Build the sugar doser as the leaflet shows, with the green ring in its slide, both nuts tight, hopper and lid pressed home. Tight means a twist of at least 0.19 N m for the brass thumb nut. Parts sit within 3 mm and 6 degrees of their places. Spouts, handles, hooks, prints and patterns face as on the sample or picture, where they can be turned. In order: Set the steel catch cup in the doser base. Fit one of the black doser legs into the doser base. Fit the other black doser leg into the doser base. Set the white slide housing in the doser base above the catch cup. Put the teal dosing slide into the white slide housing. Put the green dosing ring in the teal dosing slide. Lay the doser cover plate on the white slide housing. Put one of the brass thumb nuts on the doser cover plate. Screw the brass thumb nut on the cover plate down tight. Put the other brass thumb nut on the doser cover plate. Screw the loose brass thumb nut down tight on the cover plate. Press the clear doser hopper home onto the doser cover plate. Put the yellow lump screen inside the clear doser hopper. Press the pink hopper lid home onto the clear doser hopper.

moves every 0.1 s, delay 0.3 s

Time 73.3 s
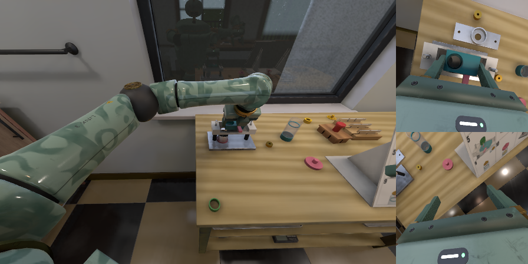C541 R606556279523587544589500454110e630535198 L533585357499588548600500502073e461539322

hold
hold
L500500499500500500510
L500500499500500500506
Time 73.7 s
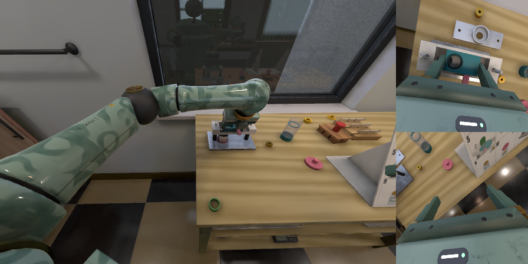C541 R606556279523587544589500454110e630535198 L532588357499587548600500502073e461540322

hold
hold
L499499500
hold
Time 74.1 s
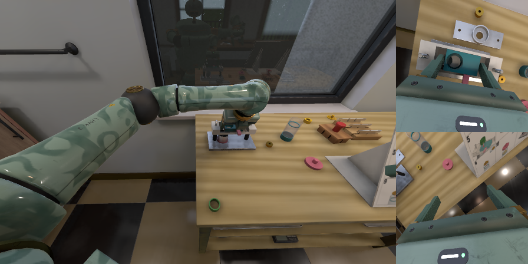C541 R606556279523587544589500454110e630535198 L533588357499587549600501502079e461541322

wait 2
L500490494
L500480487
L500475480499501500500
L500476473497503501500
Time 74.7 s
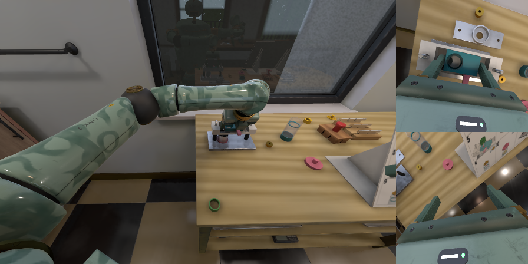C541 R606556279523587544589500454110e630535198 L532587356499587548600501502079e461541322

L499486461494507501500
L498496450491511501500
L496502443489513502500
L494504442488514502500
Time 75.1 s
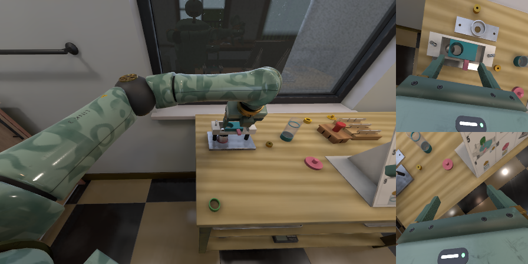C541 R606556279523587544589500454110e630535198 L533578347500589546600501498079e460534322

L490506442487514503500
L484509443487514504500
L477512446488515504500
L471514450488515504500e486513504
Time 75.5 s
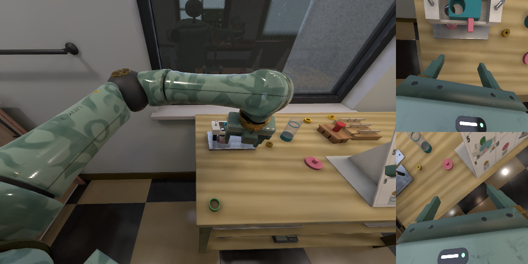C541 R606556279523587544589500454110e630535198 L531579322506595531598501479079e458531323

L467516454488514505500e485516504
L467517459489513505500
L472514467491510504500
L478510475493508503500
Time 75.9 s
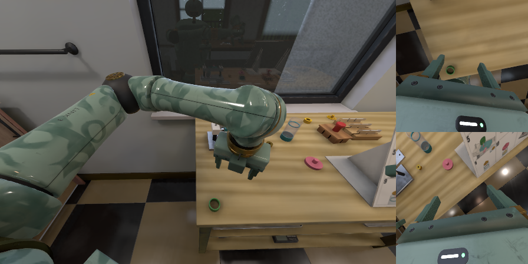C541 R606556279523587544589500454110e630535198 L520584300505599513591501458079e453533324

L488506485
L496502495
L499500499499500501500
hold
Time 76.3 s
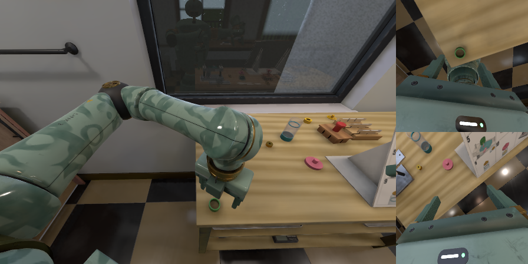C541 R606556279523587544589500454110e630535198 L510589287501600501584500445079e448539325

hold
L500509501501500500480
L500519502
L499526502
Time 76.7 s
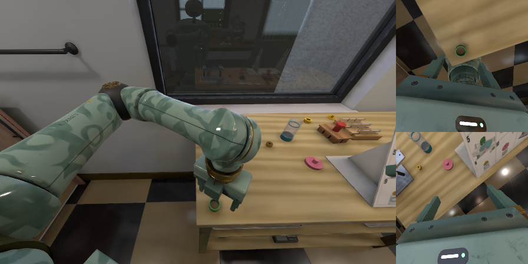C541 R606556279523587544589500454110e630535198 L509590286500600499584500445079e447539325

L498529503
L499526502
L500519500e498520497
L500510499
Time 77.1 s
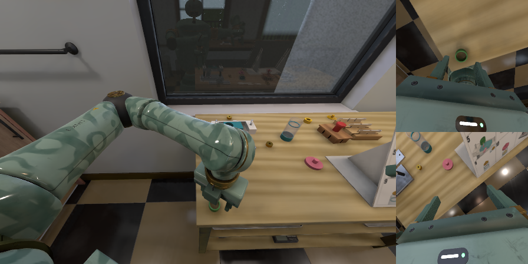C541 R606556279523587544589500454110e630535198 L509598287500600500584500445059e447545324

hold
hold
hold
L499500500500500500460
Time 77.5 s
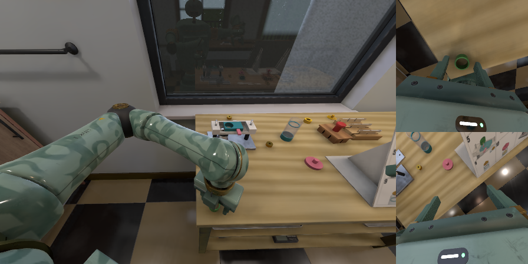C541 R606556279523587544589500454110e630535198 L509606287500600500584500445059e446553323

L499500500500500500460
L500499500500500500460
L500499500500500500468
hold
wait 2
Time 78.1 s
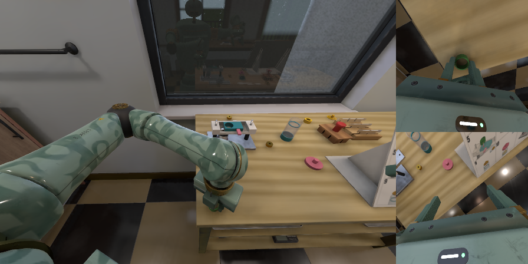C541 R606556279523587544589500454110e630535198 L509606288500600500584500445032e446553323

hold
L500489500
L502478503
L506472514500498500500
L510471526500496500500
L513472536500495500500
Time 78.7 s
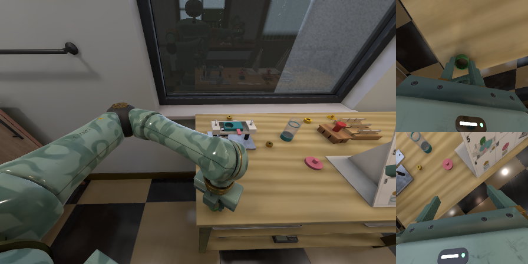C541 R606556279523587544589500454110e630535198 L509604288500600500584500445032e446552323

L516471541500495500500
L517472542500494500500
L517473542501494499500
L516474544501494499500e509489499
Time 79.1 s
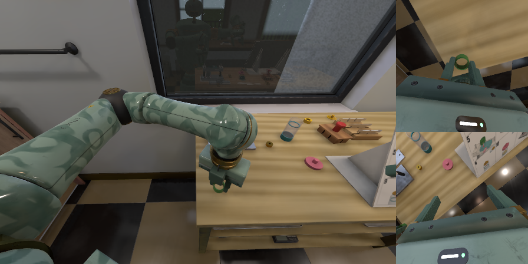C541 R606556279523587544589500454110e630535198 L513592298500600500586500449032e446542325

L515477546501494500500
L515483548501494500500
L513490550501493499500
L510498551501493499500
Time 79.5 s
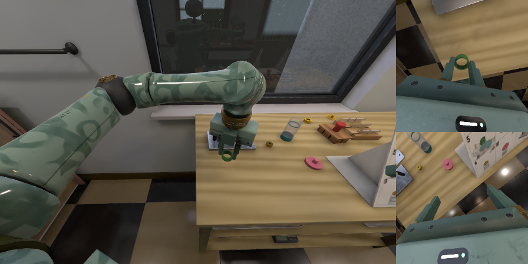C541 R606556279523587544589500454110e630535198 L520580317500600500590500457032e449535324

L508504549501494500500
L505507541501495500500
L503508529502496499500
L501505515
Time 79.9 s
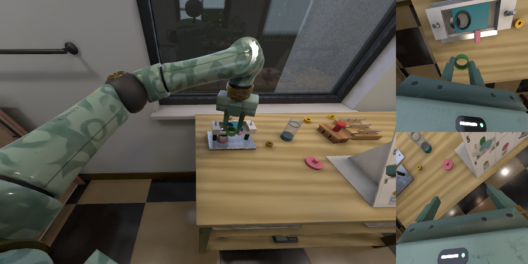C541 R606556279523587544589500454110e630535198 L526575339500600499594500467032e456533323

hold
L499501500
hold
hold
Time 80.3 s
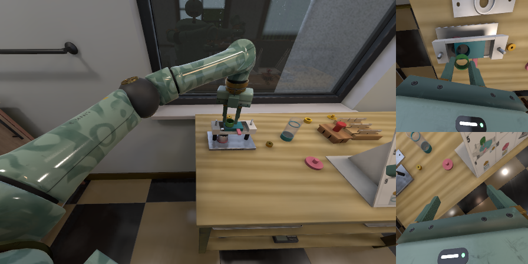C541 R606556279523587544589500454110e630534198 L527577352500600500596500472032e462535321

hold
L502501505500500501500
L503504510500500502500
L503506509
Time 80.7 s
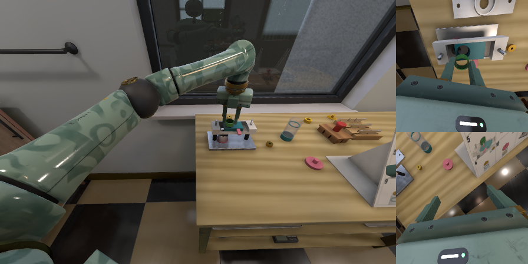C541 R606556279523587544589500454110e630534198 L527578352500600501596500472032e462535321

L502507505
L500507502
L499507501
L500505500
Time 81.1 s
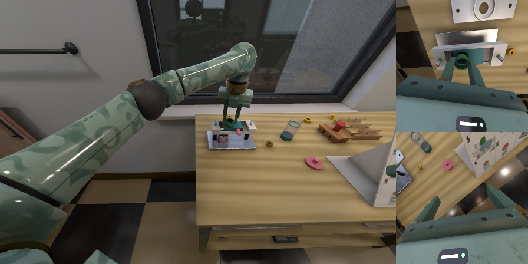C541 R606556279523587544589500454110e630534198 L528580356498600501596502472032e466536320

hold
hold
hold
L499503500
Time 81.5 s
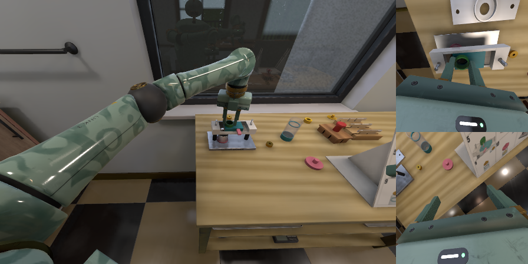C541 R606556279523587544589500454110e630534198 L528583356499600501596502472032e467538320

L499506500
hold
L500501499
hold
hold
